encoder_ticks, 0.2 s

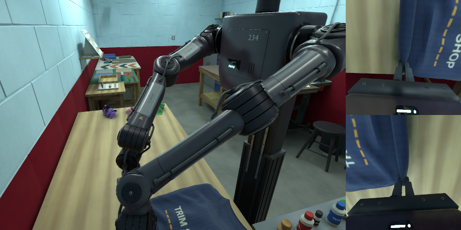R joints 73 -9 -126 34 -57 20 67, 546 -18 882, -6 2 -100, 97 -23 -7, 8. L joints 72 2 -133 22 -56 31 22, 600 205 882, -7 1 -100, -97 23 7, 5. Torso joints 909. Base. Camera 683 470 1463, -45 -79 -42, -87 50 0
2876,1941,610,2430,1394,2270,2806,8,2862,2076,537,2297,1411,2399,2294,5,909,0,0,2048

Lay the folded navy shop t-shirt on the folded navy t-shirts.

2874,1938,608,2424,1395,2273,2804,8,2860,2070,529,2288,1413,2408,2295,2,909,0,0,2048
